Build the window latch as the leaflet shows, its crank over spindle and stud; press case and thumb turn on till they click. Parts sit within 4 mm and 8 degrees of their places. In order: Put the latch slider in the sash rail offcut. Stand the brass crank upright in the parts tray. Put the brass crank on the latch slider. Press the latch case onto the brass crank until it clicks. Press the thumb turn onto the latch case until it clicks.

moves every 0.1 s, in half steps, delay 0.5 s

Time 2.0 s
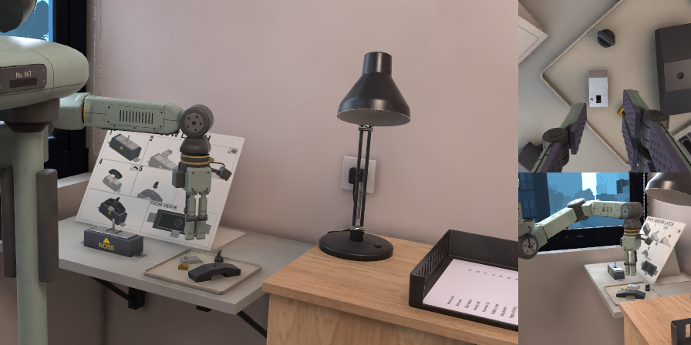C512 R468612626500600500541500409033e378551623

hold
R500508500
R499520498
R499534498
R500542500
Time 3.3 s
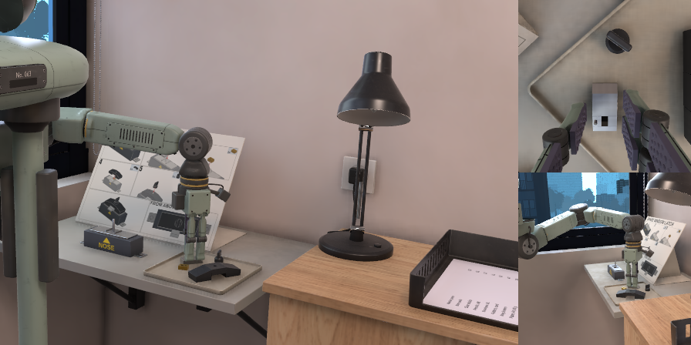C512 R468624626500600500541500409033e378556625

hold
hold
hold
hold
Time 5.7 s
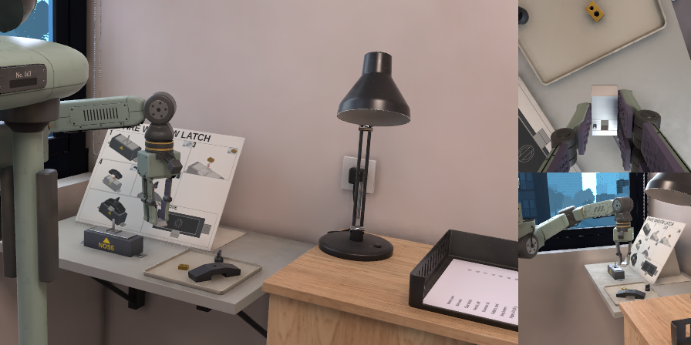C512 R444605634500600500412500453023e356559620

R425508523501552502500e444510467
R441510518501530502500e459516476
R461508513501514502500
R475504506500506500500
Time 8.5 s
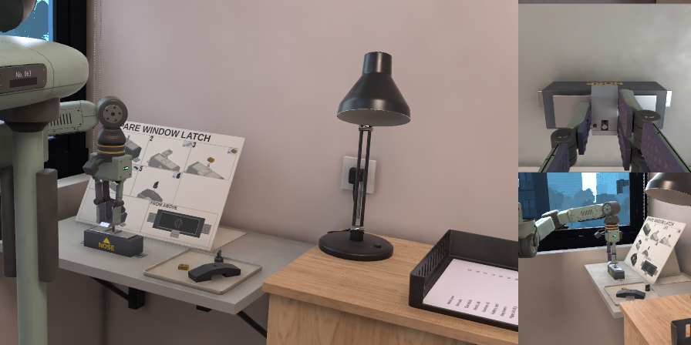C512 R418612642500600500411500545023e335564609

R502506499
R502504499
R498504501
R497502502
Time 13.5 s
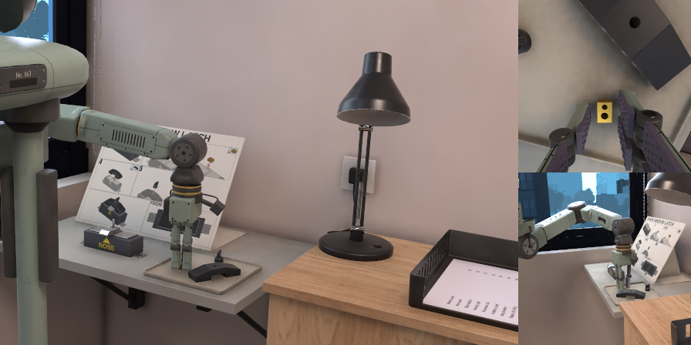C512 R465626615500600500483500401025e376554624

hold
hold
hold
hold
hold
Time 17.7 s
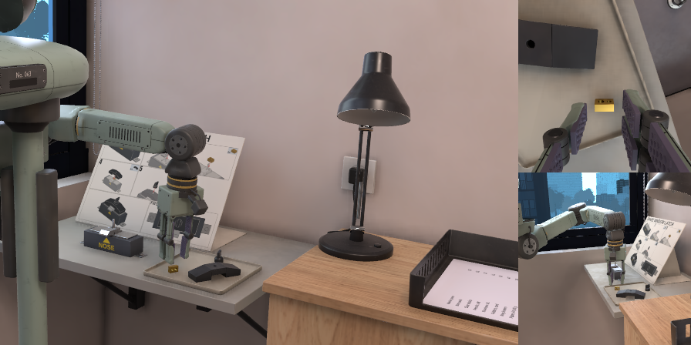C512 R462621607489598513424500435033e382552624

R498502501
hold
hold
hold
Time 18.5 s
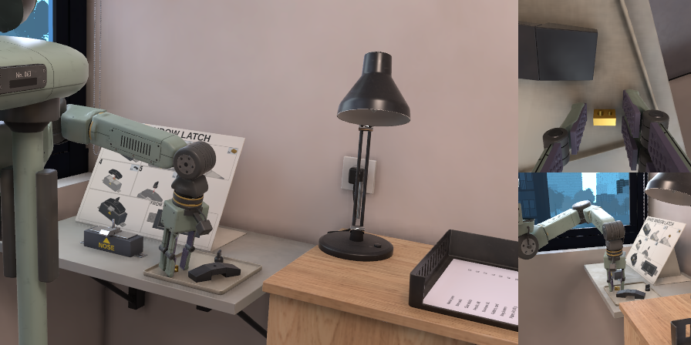C512 R461625608486597517424500435033e385553625

hold
hold
R500500500500500500493
R500500500500500500504
R500498500
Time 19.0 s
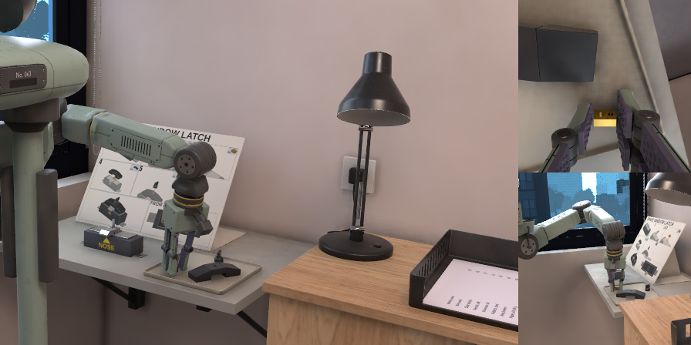C512 R462625607486597517424500435020e385553625

R500492500496500498500
R498490501490502492500
R498492504480504484500
R498492504473506479500
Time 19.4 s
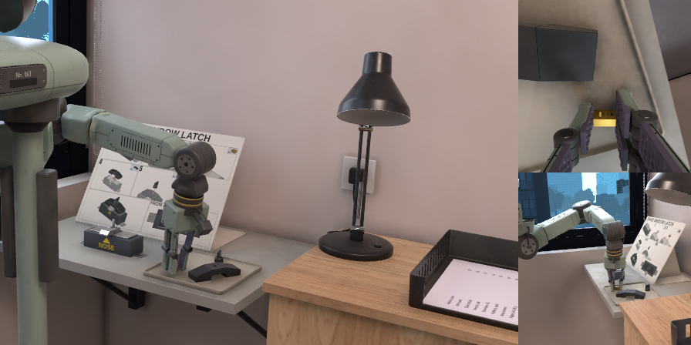C512 R462625607486597517424500435020e385553625

R497494507467508474500
R497496507463508471500
R497498507460508471500
R497500507460508471500
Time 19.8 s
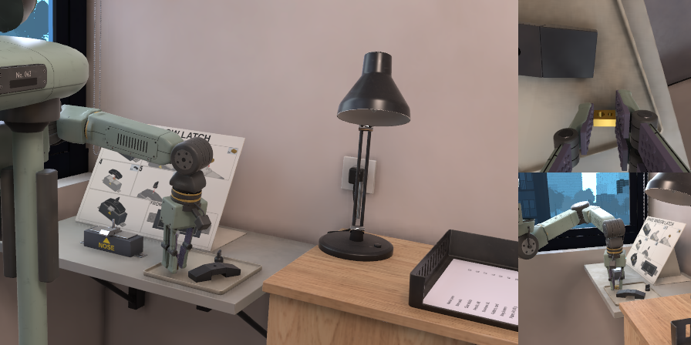C512 R461623608494600507422500437020e379555625

R498502508461508472500
R498504508460508473500
R499504506461508475500
R499504506468506480500
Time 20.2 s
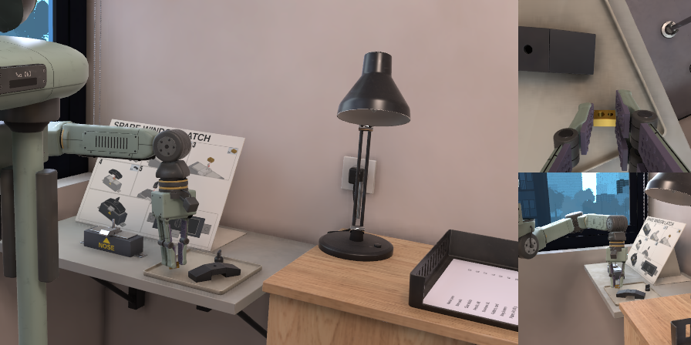C512 R461622609513597482419500441020e363571624

R499504506473506484500
R499504503481504488500
R499504503489502493500
R500502500493500497500
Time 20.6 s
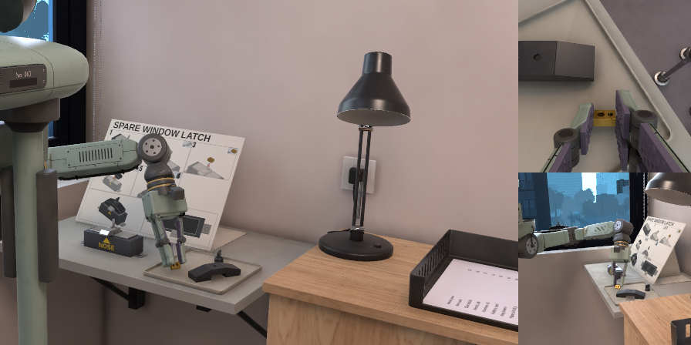C512 R460623611530583453416500446020e355589622

R500502500497500499500
hold
hold
hold
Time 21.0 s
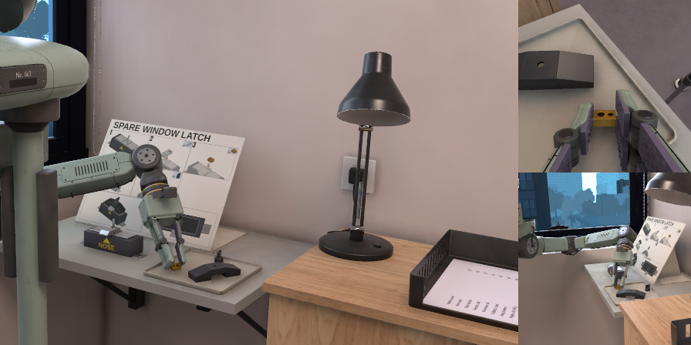C512 R460624612536572440414501449020e354599620

R500500500500500500512
hold
hold
hold
R502492499506502501500
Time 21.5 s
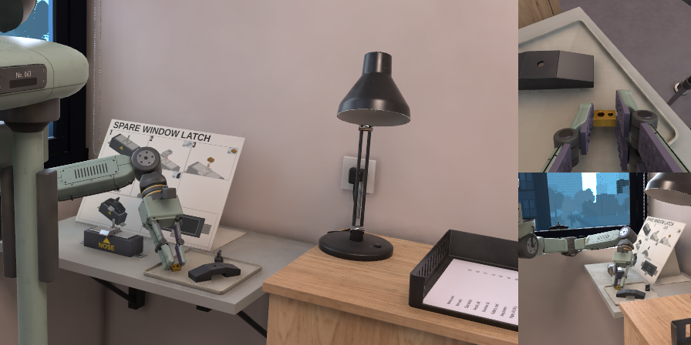C512 R460624612536571439414500449020e354599620

R502476499515504505500
R499472498525514503500
R499480498538532493500
R502490499545550486500
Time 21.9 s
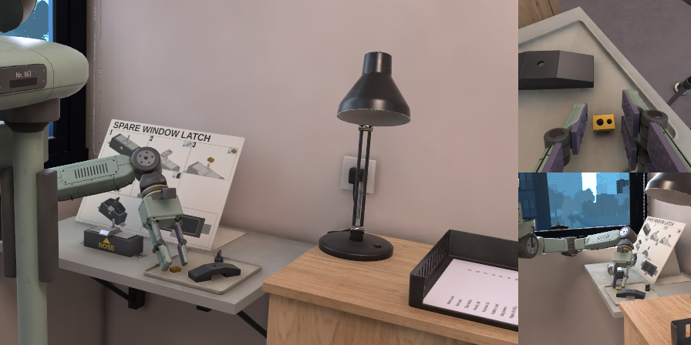C512 R460624612536571439414500449032e354599620

R502496499547560485500
R501496497544564487494
R501496497543568490500
R502496499541568493500
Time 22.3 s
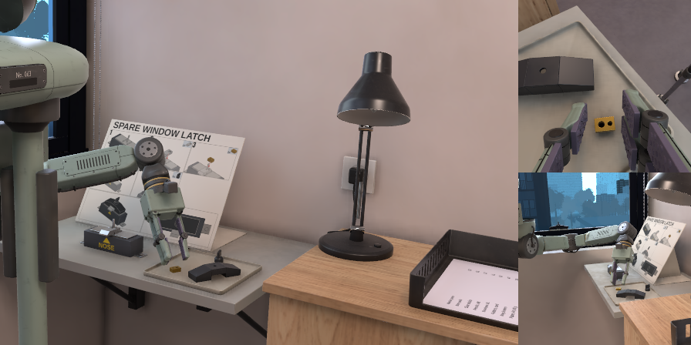C512 R460620611531579447410506457032e356592622

R502498499538570497500
R502498499537570503500
R502496499534570505500e533448508
R499496498528564506500e523434502
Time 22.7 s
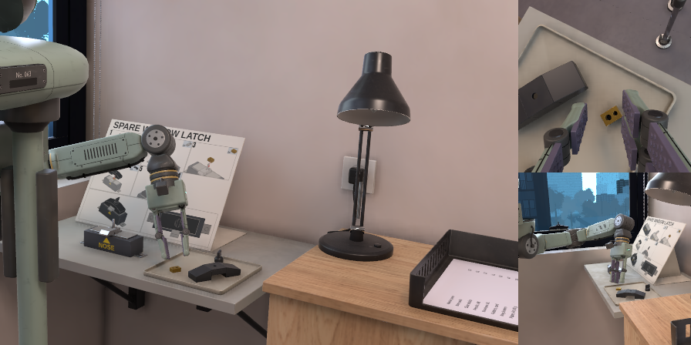C512 R460619611520592466403524508031e362586625

R499496498521550508500
R500498500513532506500
R500500500507518503500
R500500500504508502500
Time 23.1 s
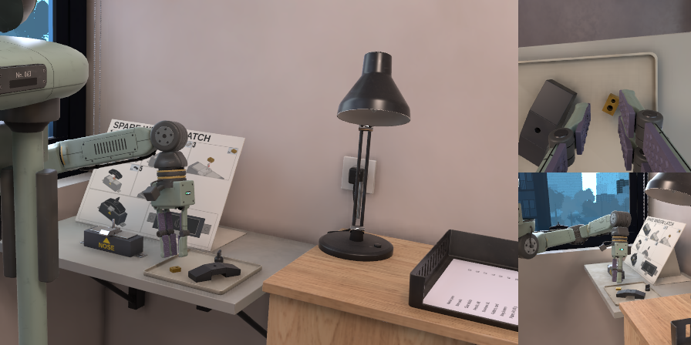C512 R461618611508599487423515562026e369578627

hold
hold
hold
R500514500499492498500
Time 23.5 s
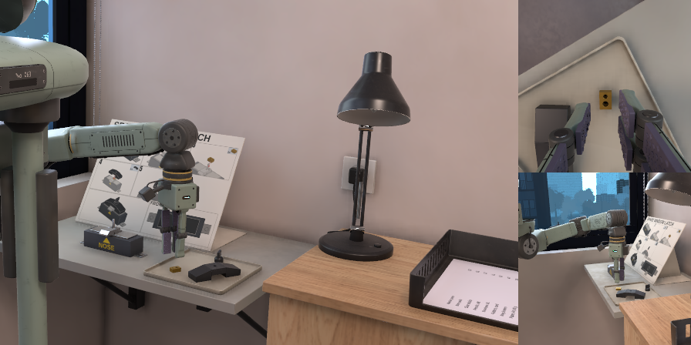C512 R461617611501600500448501585026e373571627

R501530502500484500500
R501534502500488500500
R500532500
R500522500
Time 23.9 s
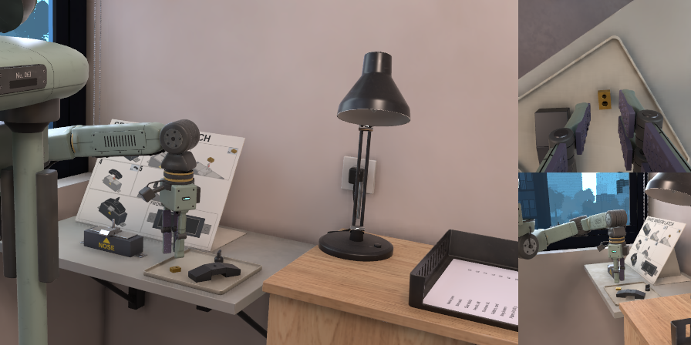C512 R461617610500600500449500586026e373571627

R499514498
R500508500
hold
hold
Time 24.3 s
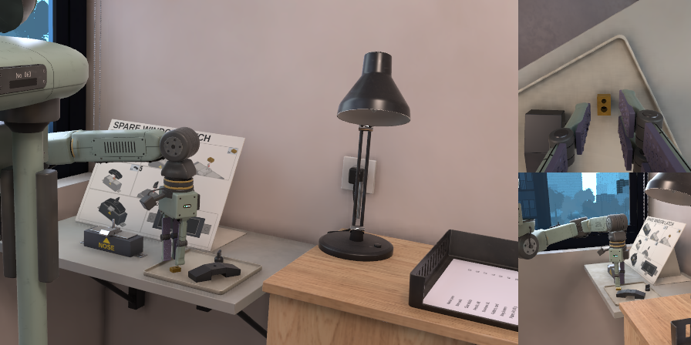C512 R461624611500600500442500582026e372574627

hold
R500500500500500500474
hold
hold
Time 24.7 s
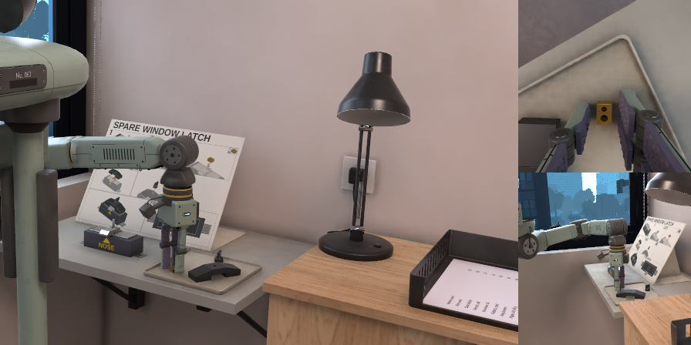C512 R461626611500600500443500582026e372575627

hold
hold
hold
hold
hold
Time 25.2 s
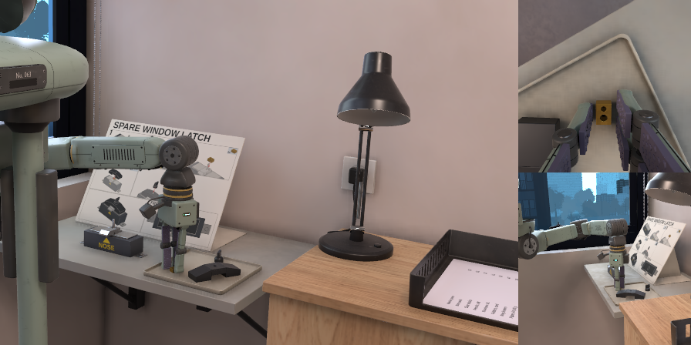C512 R461626611500600500443500582014e372575627

R500490500
R500474500
R497452502500492500500
R490430506500480500500
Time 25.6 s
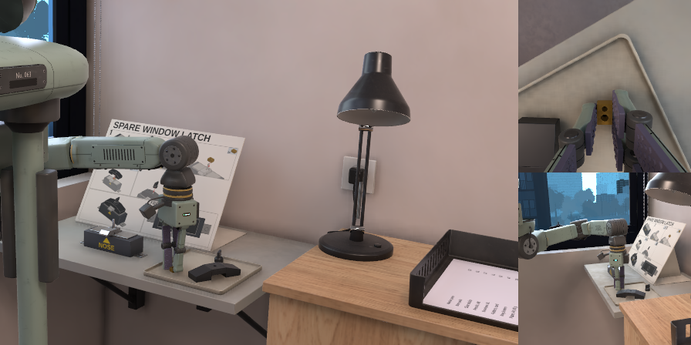C512 R461626611500600500443500582013e372575627

R478430518500458500500e472424482
R464452530498432501500e454424475
R456476535498418501500e449456475
R455486538500414500500
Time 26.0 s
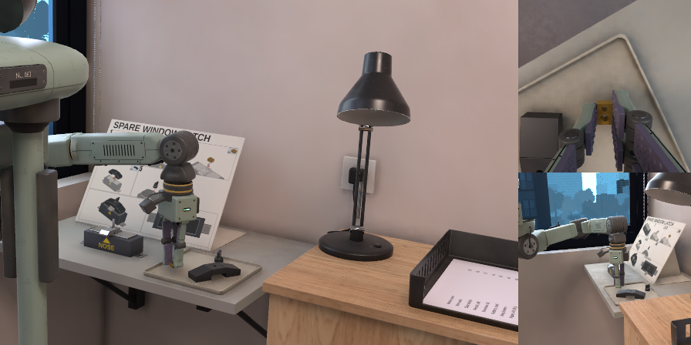C512 R460620611500600500441500581013e372572627

R453488539500414500500
R455488538500414500500
R453490539500412500500e458488479
R455490538501414502500e461490479
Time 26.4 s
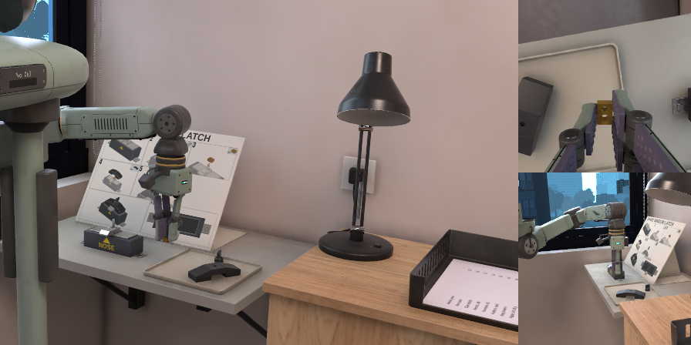C512 R453609616500600500411500546013e364559622

R455490538501412502500
R455488538500414500500
R448492542500422500500
R436502552500434500500
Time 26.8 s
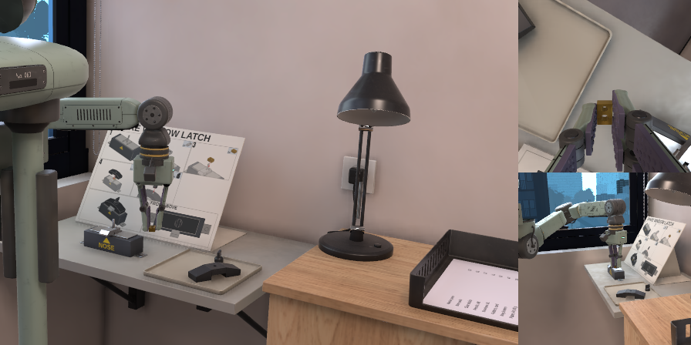C512 R443607625500600500402500481013e354555617

R438508551500452500500
R450510541501472502500
R468510527501488502500
R482506516
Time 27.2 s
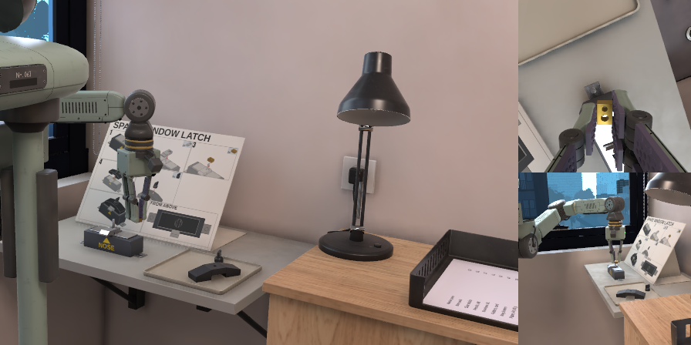C512 R432605634500600500433500425013e345550611

R491504508502498499500
hold
R500502500500500500500
hold
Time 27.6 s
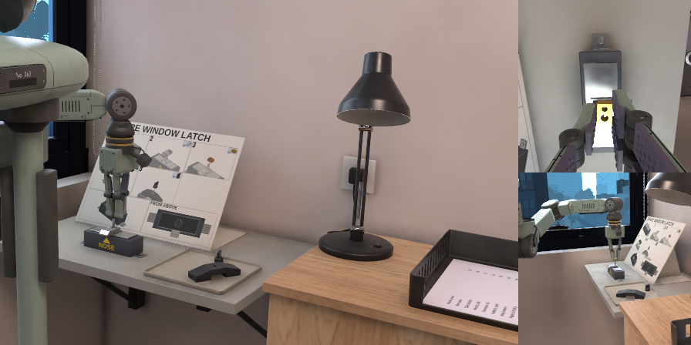C512 R421607643500600500454500411013e339551607

hold
hold
R500502500500502500500
R500504500500506500500
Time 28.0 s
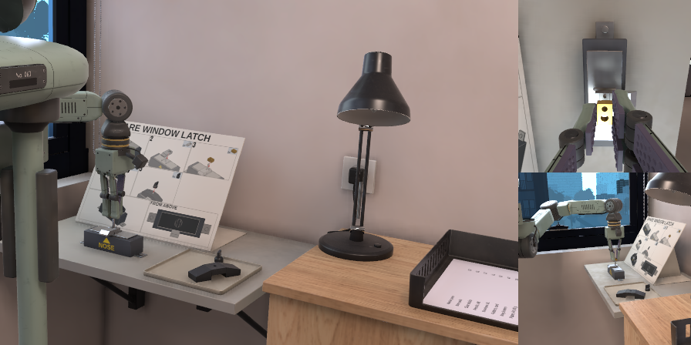C512 R420607644500600500455500411013e338552607

R502508499
R502510499500502500500
R500510500
R500510500
R500510500
R500510500
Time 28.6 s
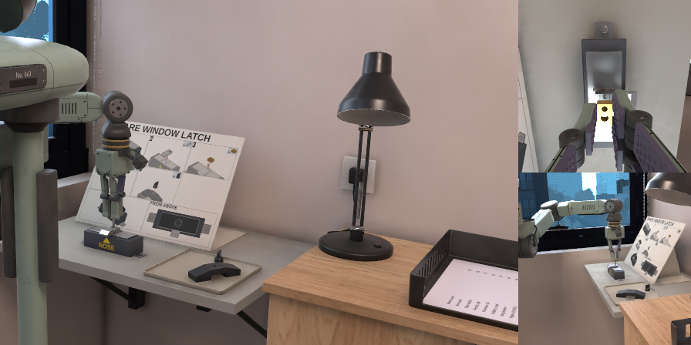C512 R420608644500600500453500412013e338552607

R500510500
R500510500
R500510500
R500510500
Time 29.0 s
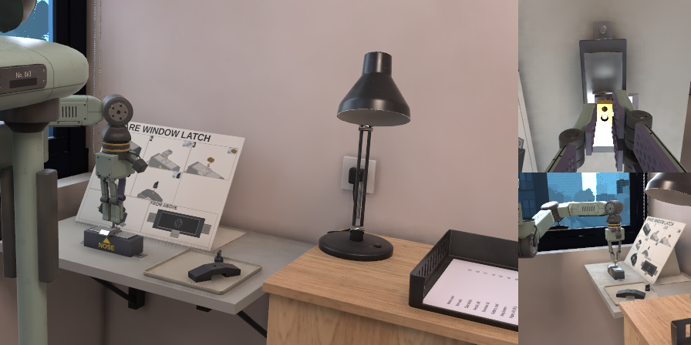C512 R420611644500600500452500412013e338553607

R500508500
R500504500
hold
hold
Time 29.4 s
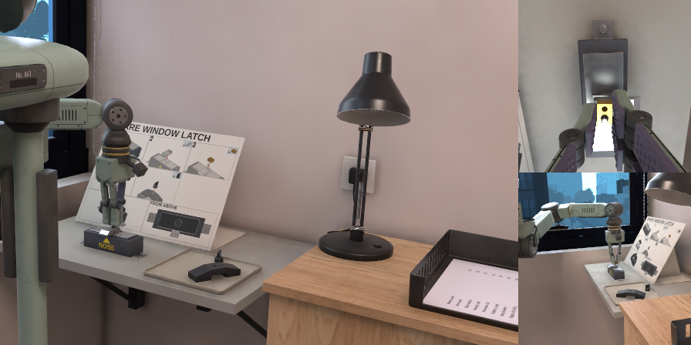C512 R420613644500600500452500412013e338554607

hold
R500500500500500500511
hold
hold
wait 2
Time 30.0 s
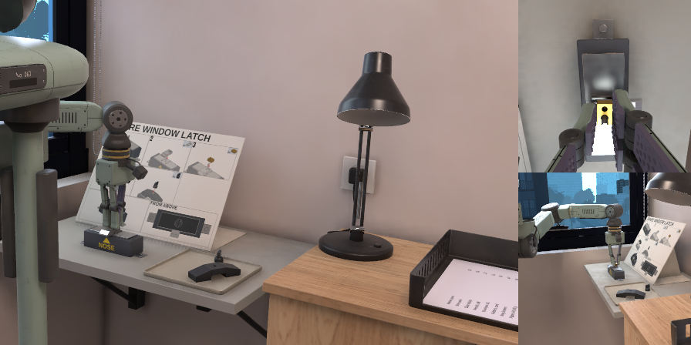C512 R420614644500600500452500412013e338555608

hold
hold
hold
R500482500
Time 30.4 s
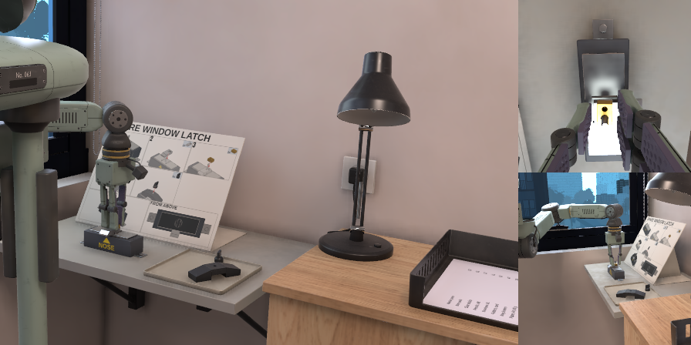C512 R420614644500600500452500412024e338555608

R503464498500498500500
R525460484500484500500
R551468468500468500524
R574486456500456500500e547494530
R587502450500448500500e559500538
R592510447500444500500e570504541
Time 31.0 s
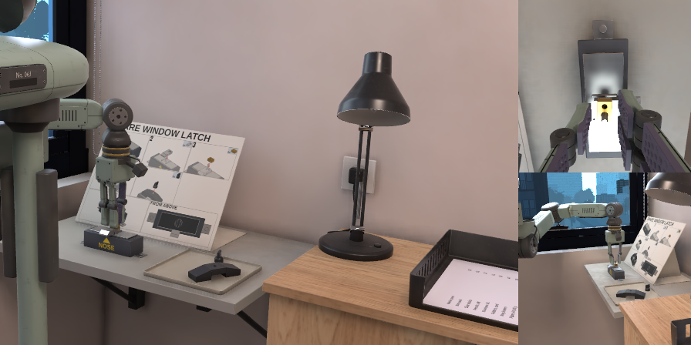C512 R421610644500600500453500412024e338553607

R589508446500444500500e573504537
R589510446499446498500e577500532
R591510445499444498500e582510533
R589512446500450500500e586508529
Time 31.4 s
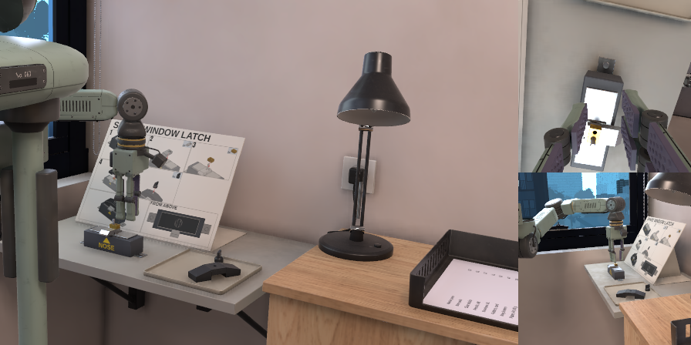C512 R436606635500600500483500401040e348550613

R589516446500456500500e590494519
R588520448501464497500
R582522451501474497500
R565522461499484498500
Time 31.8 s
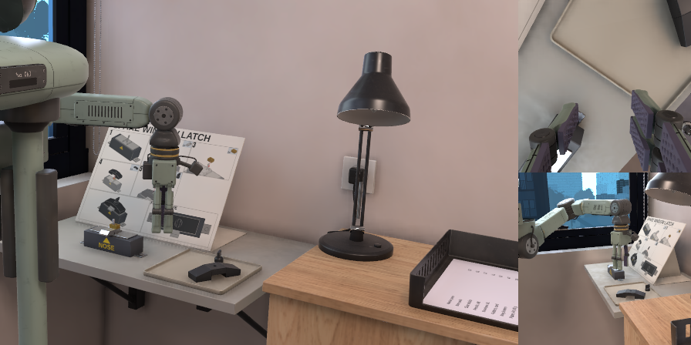C512 R456608623499600500525500403048e366550621

R549518472499490498500
R532510483
R515506490
R505502497
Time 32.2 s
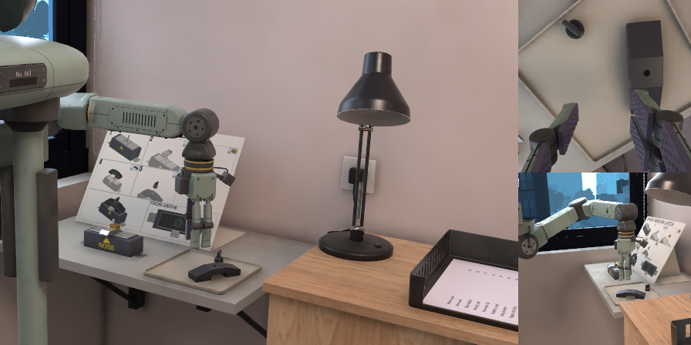C512 R475612611499600500550501414048e386549624

R502500499500500500500
R500500500
hold
R500502500
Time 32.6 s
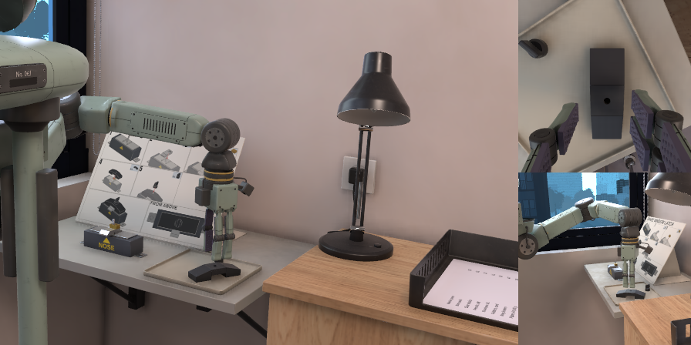C512 R483615607500600500554500416048e394549624

R500514500
R500526500
R500530500
R498526501
R500518500
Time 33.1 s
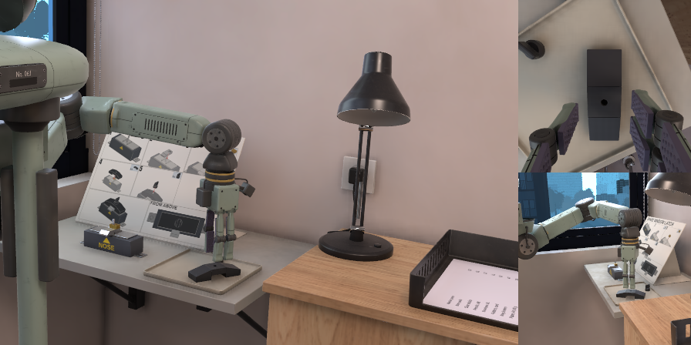C512 R483615607500600500554500416048e394550624

R500512500500498500500
hold
R500502500
hold
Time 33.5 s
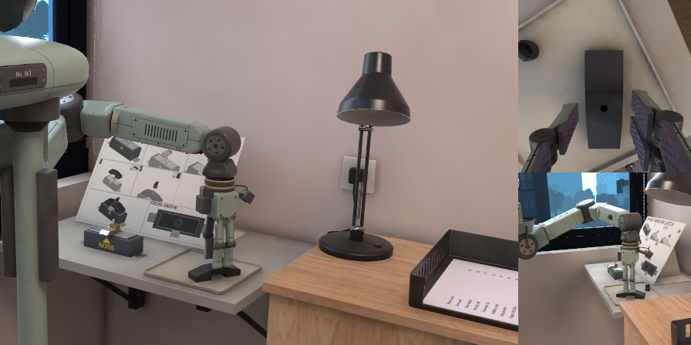C512 R483621607500600500554500416048e395552625

hold
R500500500500500500474
hold
hold
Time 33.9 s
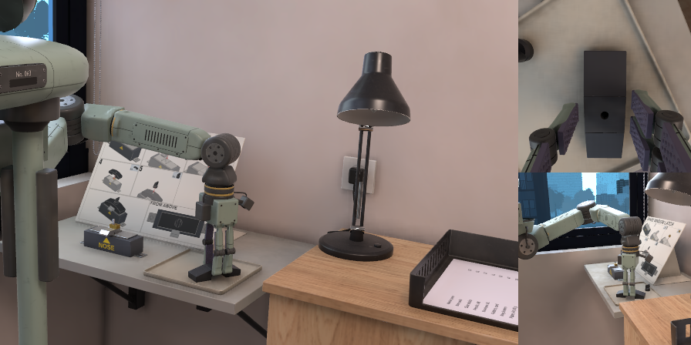C512 R483623607500600500555500416048e395553625

hold
hold
hold
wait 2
R500492500
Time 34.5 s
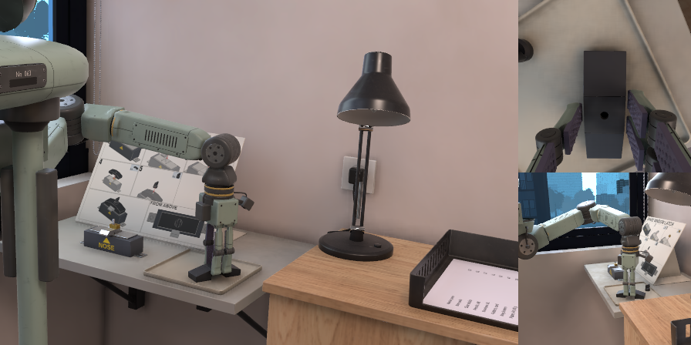C512 R483623607500600500555500416036e395553625

R500476500
R493452504500504500500
R485430510500510500500e477492498
R463430523500520500500e458516505
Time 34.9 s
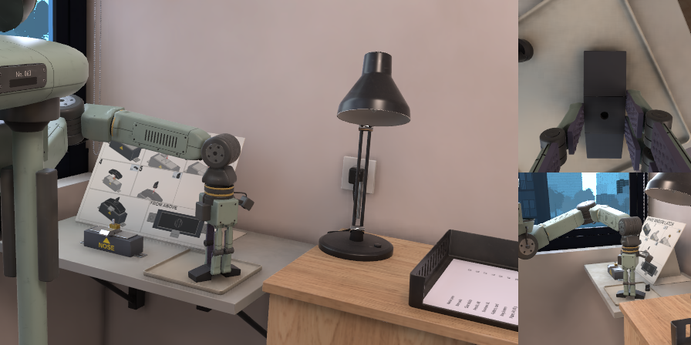C512 R483623607500600500555500416036e395553625

R435450539500534500500e435522505
R418472549500546500500
R412482552500550500500e411506490
R411486554499550503500e412504484
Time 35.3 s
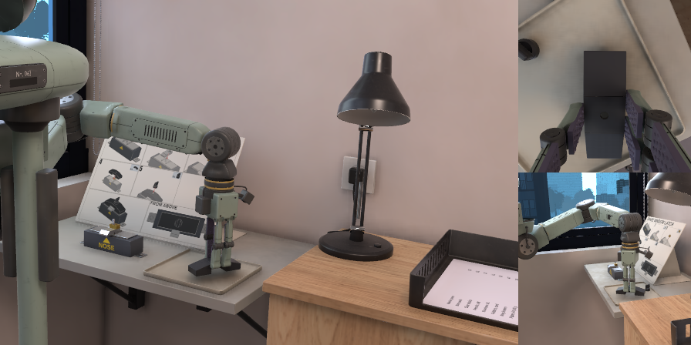C512 R482616607500600500553500415036e392550624

R412488552499550503500
R411488554501550502500
R409488555501550502500
R410488552501548502500e428508472
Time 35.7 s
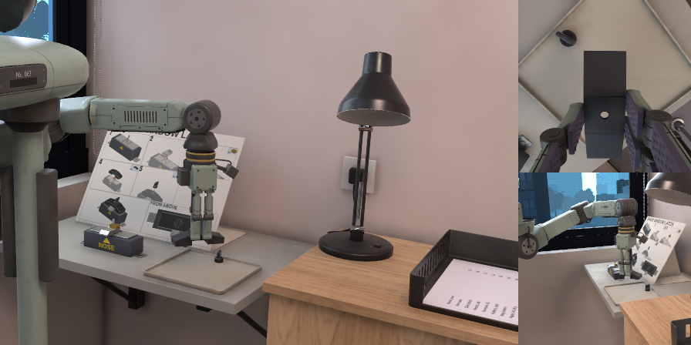C512 R467606616501600500527500404036e374554624

R412490552500546500500e429490462
R414496551500538500500e434484459
R414504551501526502500
R431514541501514502500
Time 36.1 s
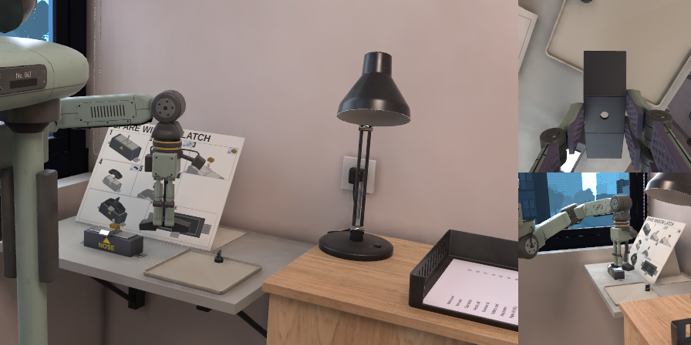C512 R447603628500600500489500401036e356558620

R458526527
R480526513501502502500
R493518504
R500510500
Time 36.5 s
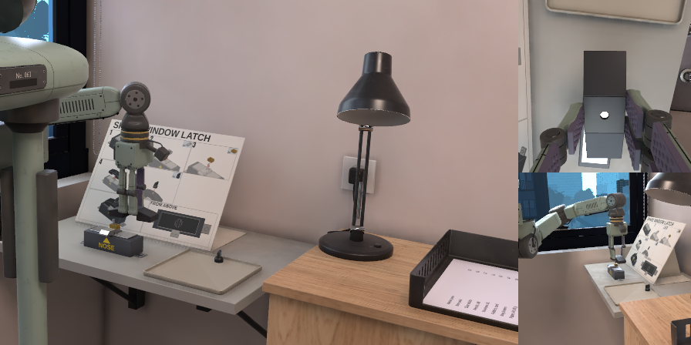C512 R425602641500600500458500409036e341558611

hold
R500502500
hold
hold
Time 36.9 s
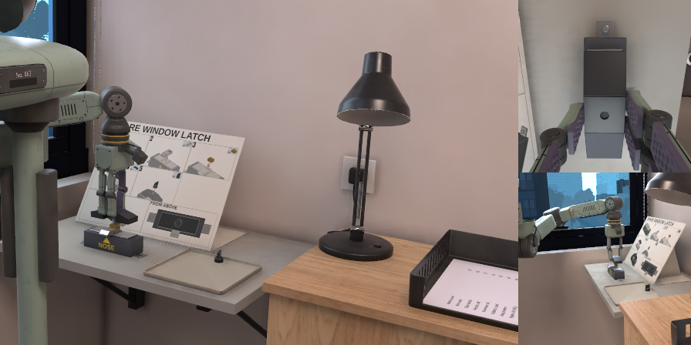C512 R419606644500600500455500411036e337561610

hold
R502502499
R502504499
R500506500
R500508500
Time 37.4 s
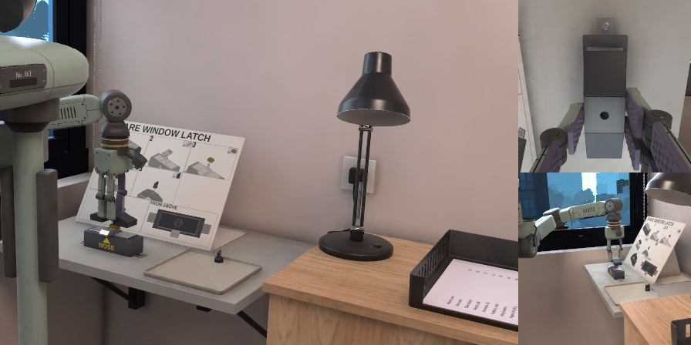C512 R419607645500600500455500411036e337561610

R500510500
R500508500
R500508500
R500510500
R500510500
